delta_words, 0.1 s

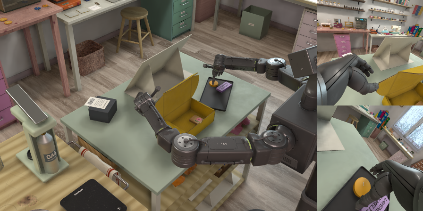R 340 1175 1727, -7 100 1, 24 0 97, 78, tips 13 -6 105, 18 85 105, 3 85 105, -10 85 102, -23 84 88. L -26 996 1278, 49 71 51, 73 -1 -68, 26, tips 12 -20 104, 18 -59 105, 3 -58 105, -11 -59 102, -23 -61 92. Base. Camera 2027, 1 62 78, 100 -1 0

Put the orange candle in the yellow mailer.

R left 1 down 4 away 1 close 1t500500500i500500500m500500499r500500500l500500500 L right 0 tipaway 0 open 1t500500500i500500500m500500500r500500500l500499500 B500500500
